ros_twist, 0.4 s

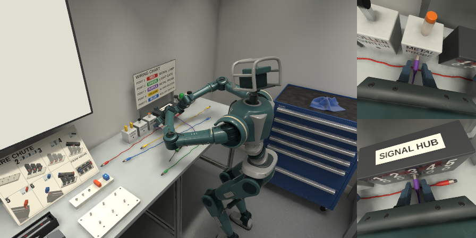R 629 -20 903, 62 1 -78, 0 -100 0, 27. L 628 169 903, 62 0 -78, 0 -100 1, 27. Base. Camera -317 1163 1774, 51 -69 -52, -80 -60 0

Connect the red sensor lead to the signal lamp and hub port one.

right_twist: {linear: {x: -0.028, y: 0.000, z: 0.047}, angular: {x: 0.00, y: 0.00, z: -0.02}}
right_gripper: {position: 0.027}
left_twist: {linear: {x: -0.028, y: 0.009, z: 0.049}, angular: {x: 0.00, y: 0.00, z: 0.02}}
left_gripper: {position: 0.032}
cmd_vel: {linear: {x: 0.000, y: 0.000}, angular: {z: 0.000}}
